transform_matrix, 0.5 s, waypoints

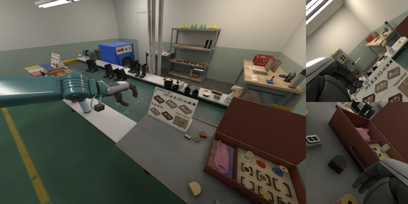R 61 -483 70, 3 -1 -100, 97 -23 3, 49, tips 15 15 124, 21 79 126, 4 79 125. L 500 108 474, 31 -28 -91, -66 62 -42, 41, tips 15 -19 124, 21 -75 125, 4 -75 125. Base. Head 0 37. Camera 102 0 761, 80 0 -60, 0 -100 0
right matrix: 0.231 0.973 0.032 0.061 0.973 -0.231 -0.005 -0.483 0.002 0.032 -0.999 0.070; gripper: 0.049; thumb: 0.015 0.015 0.124; index: 0.021 0.079 0.126; middle: 0.004 0.079 0.125
left matrix: -0.680 -0.663 0.313 0.500 -0.733 0.619 -0.281 0.108 -0.007 -0.421 -0.907 0.474; gripper: 0.041; thumb: 0.015 -0.019 0.124; index: 0.021 -0.075 0.125; middle: 0.004 -0.075 0.125
base: 0.000 0.000 0.000
head: 0.001 0.649

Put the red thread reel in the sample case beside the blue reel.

right matrix: 0.231 0.973 0.032 0.060 0.973 -0.231 -0.006 -0.483 0.002 0.032 -0.999 0.057
left gripper: 0.042; thumb: 0.016 -0.019 0.124
head: 0.003 0.648
